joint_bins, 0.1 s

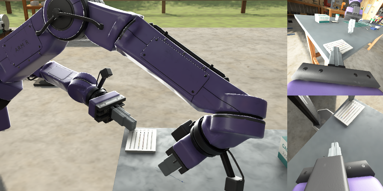R joints 147 40 -60 70 64 -126 -125, 278 -612 32, -6 64 -77, 100 9 -1, 0. L joints 71 -18 90 74 45 18 17, 352 -410 22, 7 -97 -23, -100 -7 0, 0. Torso joints 596. Camera -102 -956 411, 62 68 -40, 74 -68 -1

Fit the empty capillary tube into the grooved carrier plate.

130 117 123 143 132 139 129 0 129 127 128 127 130 128 128 0 128
